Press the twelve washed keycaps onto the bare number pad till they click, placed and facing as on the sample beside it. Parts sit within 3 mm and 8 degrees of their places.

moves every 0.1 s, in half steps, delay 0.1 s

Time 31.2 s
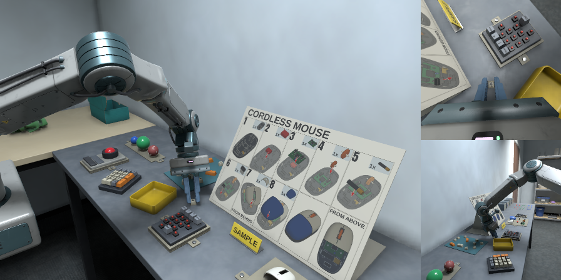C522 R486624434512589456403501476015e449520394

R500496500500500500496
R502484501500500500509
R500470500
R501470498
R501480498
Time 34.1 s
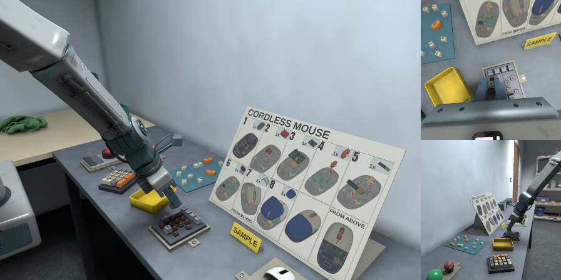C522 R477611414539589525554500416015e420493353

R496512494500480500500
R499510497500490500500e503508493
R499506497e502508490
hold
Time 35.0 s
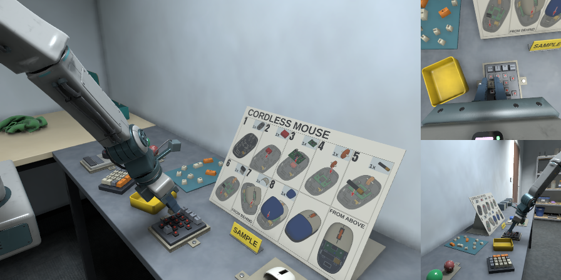C522 R476613413535589530565500424015e419492353

R502516501
R501514498500500500504
R500514500
R500516500
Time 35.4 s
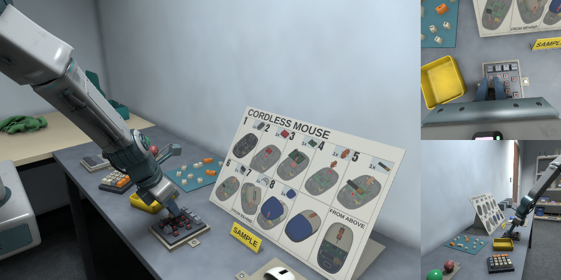C522 R476617413535589529565500424014e422497350

R500520500
R500526500
R500526500
hold
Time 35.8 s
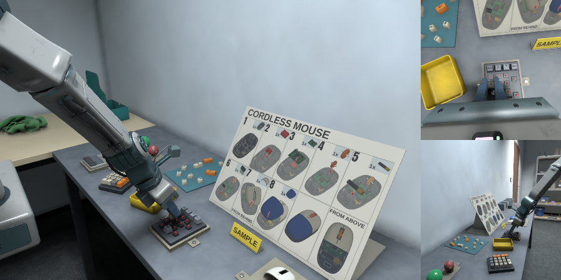C522 R476617413536588530565499424014e422499348

hold
R500512500
R500502500
R500500500
R500500500500500500510
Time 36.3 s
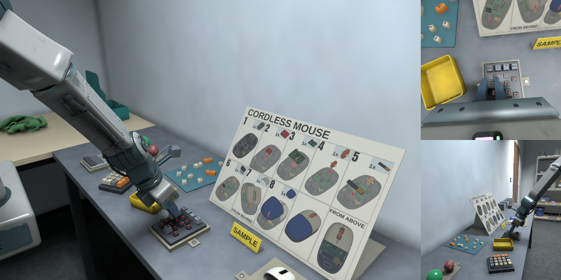C522 R476617413535589529565499424014e422498349

R500500500500500500508
hold
hold
R500496500
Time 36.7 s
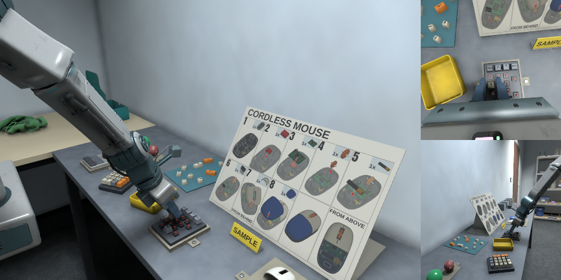C522 R476617413535589529565499424022e422498349

R499480502
R500462509500502500500
R499452535500512500500
R497454563500522500500
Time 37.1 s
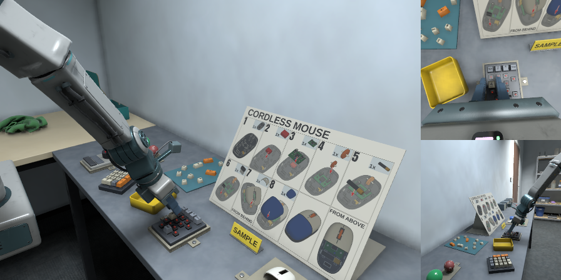C522 R476613413535589529564500423022e420493353

R497466590500532500500
R497476605500538500500
R496486615500540500500e552520573
R495494617500540500500e556526587
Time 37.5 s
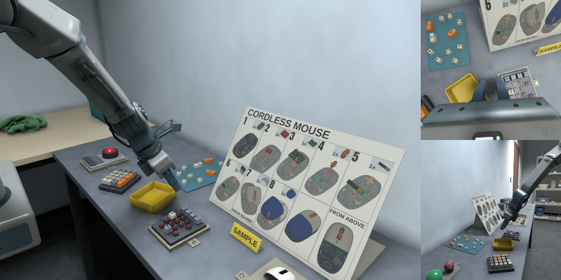C522 R475606430541589521547500412022e423490364

R495502617501540498500e557532600
R496508615499542497500e553538612
R496518615498542499500e551548617
R494528610500538500500
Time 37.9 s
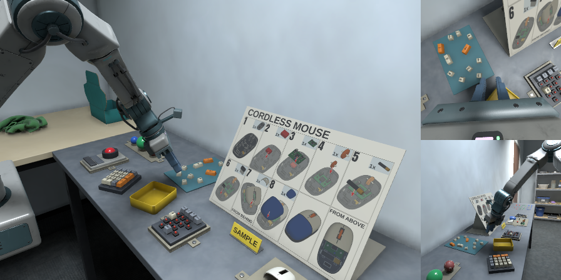C522 R474606455546589509519500402022e435496384

R494536592501532498500
R496540569501524498500
R498536541500514500500
R500530518500508500500
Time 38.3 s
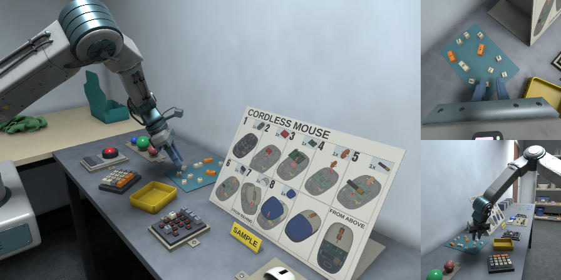C522 R473612475547588498495500400022e442507406

R500518504
R499510502
hold
hold
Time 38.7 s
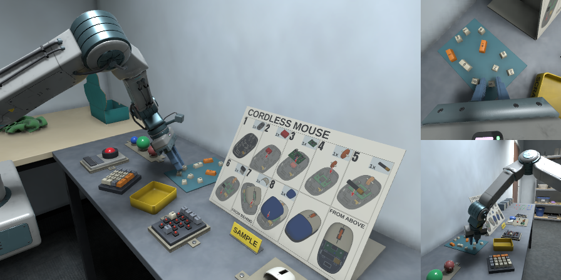C522 R473617477546588496491500400022e443511410

hold
R501510498
R503522499500502500500
R503524499
R500520500
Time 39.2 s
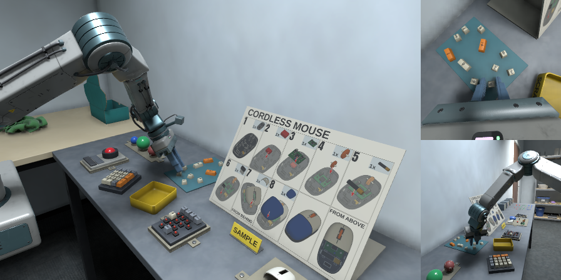C522 R474619477547588496491500400022e444512410

hold
R500504500
R500500500
R500500500500500500497
hold
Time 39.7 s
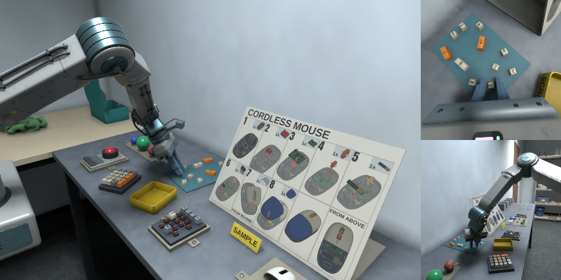C522 R474622477546588495491500400022e445514411

hold
R500500500500500500497
hold
R500500500500500500497
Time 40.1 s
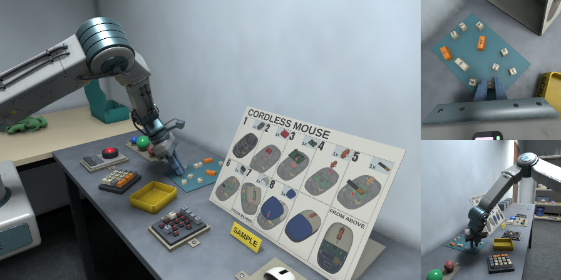C522 R474622477546588495491500400016e445514411

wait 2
R500490500e502498492
R500474500
R501470498
R500476500
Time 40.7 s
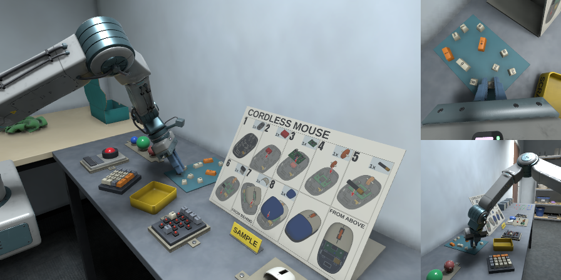C522 R474620477546588495491500400014e445513410

R500488500
hold
hold
hold
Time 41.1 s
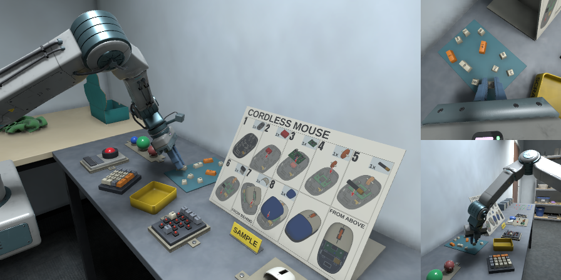C522 R474616477546588495491500400014e443511409

R500482491500504500500
R501466479500508500500
R503456453500514500500
R506460427500522500500
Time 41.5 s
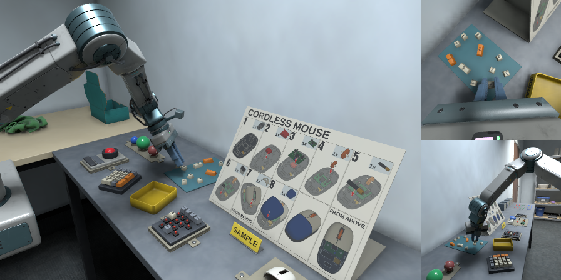C522 R474612474546588494487500401014e442508408

R508466404500530500500e481460438
R509474387500536500500e479464432
R509484378500538500500e476466433
R509490378500538500500e476470438
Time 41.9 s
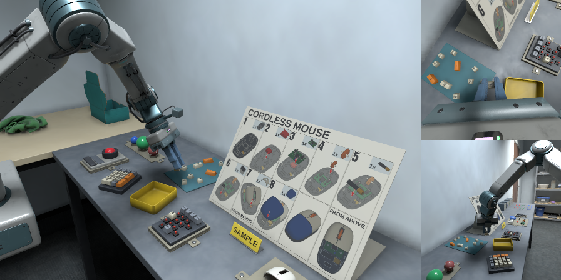C522 R476605450543588483462501407014e436498393

R509496378500538500500e479476441
R509502378500538500500e480482444
R509510378500538500500e483488448
R508518382499538502500e488496450
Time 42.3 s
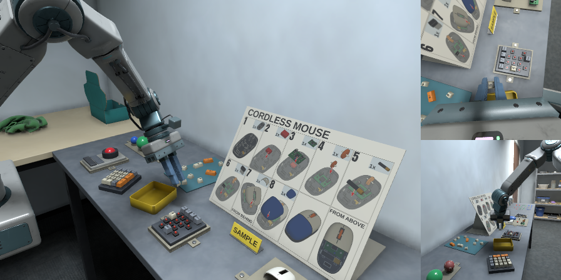C522 R477605427538588473441501419014e433494383

R508524400499532502500e495504460
R507528421500526500500e501512470
R504528451498516499500e507516481
R501526474498508499500
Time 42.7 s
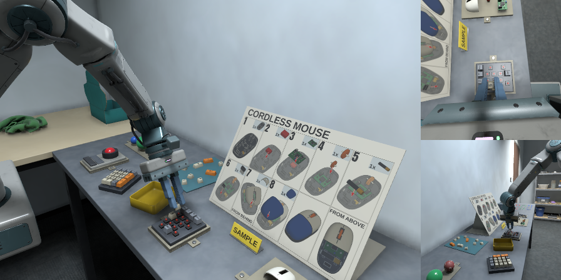C522 R479610408531589466425501434014e431495374

R500518491
hold
R500502500500500500500
R500500500
hold
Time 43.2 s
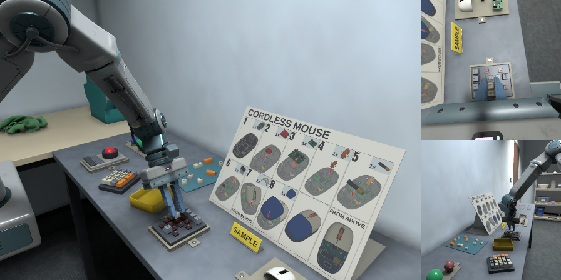C522 R479613406531588465424500435014e433497373

hold
R499506502500500500497
R501514503500500500494
R501516503
